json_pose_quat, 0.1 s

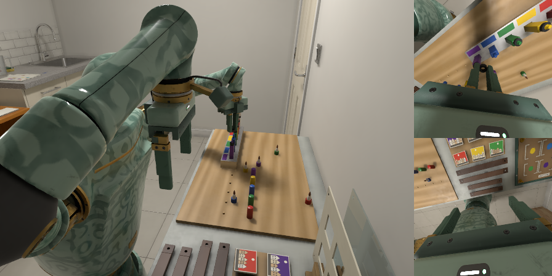R 377 -164 341, 0 0 -100, 0 -100 0, 110. L 420 411 164, 1 -1 -100, 71 70 0, 16. Base. Camera 512 -562 590, -18 88 -43, 98 19 -1
{"right": {"position": [0.377, -0.164, 0.341], "rotation": [0.000, -1.000, 0.000, 0.001], "gripper": 0.110}, "left": {"position": [0.420, 0.411, 0.164], "rotation": [0.007, 0.384, 0.923, -0.004], "gripper": 0.016}, "base": [0.000, 0.000, 0.000]}

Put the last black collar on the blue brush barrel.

{"right": {"position": [0.378, -0.164, 0.341]}, "left": {"position": [0.422, 0.441, 0.155], "rotation": [0.004, 0.384, 0.923, 0.001], "gripper": 0.014}}
